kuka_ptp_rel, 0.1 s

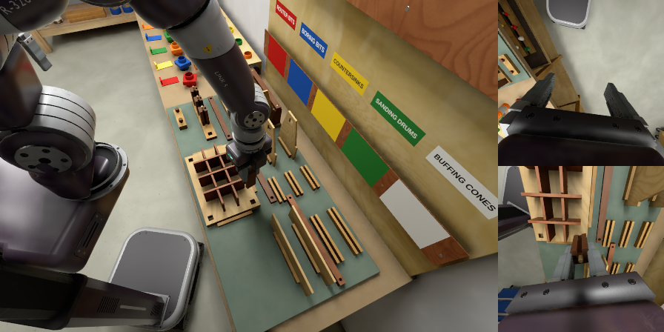R joints 67 3 58 95 1 24 70, 184 -471 169, 1 0 -100, 68 -73 0, 27. L joints -3 12 8 121 0 39 3, 375 173 301, 0 0 -100, 0 100 0, 94. Torso joints 815. Base. Camera -134 -513 679, 55 7 -83, 13 -99 0

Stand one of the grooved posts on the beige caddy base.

R: PTP_REL {A1 0.64, A2 2.37, A3 1.01, A4 -1.50, A5 -0.54, A6 -2.05, A7 3.24}
R: GRIP(16.3)
L: PTP_REL {A1 0.05, A2 0.03, A3 0.00, A4 -0.02, A5 0.02, A6 -0.01, A7 -0.07}
